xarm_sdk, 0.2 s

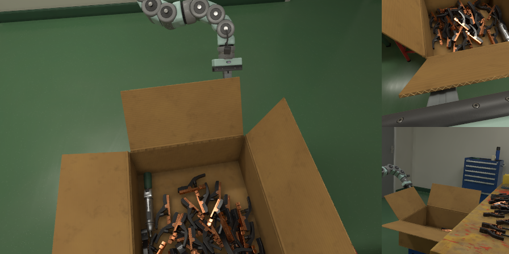R 450 282 702, 67 19 -72, 34 -94 7, 0. Base. Camera 1234 280 1586, -56 -11 -82, -19 98 0
arm.set_servo_cartesian([449.7, 281.5, 701.9, 174.5, -44.0, 23.6])
arm.set_gripper_position(0)
base.move(0.0, 0.0, 0.0)

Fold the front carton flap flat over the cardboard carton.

arm.set_servo_cartesian([497.6, 296.1, 725.7, 171.3, -45.0, 25.9])
arm.set_gripper_position(3)
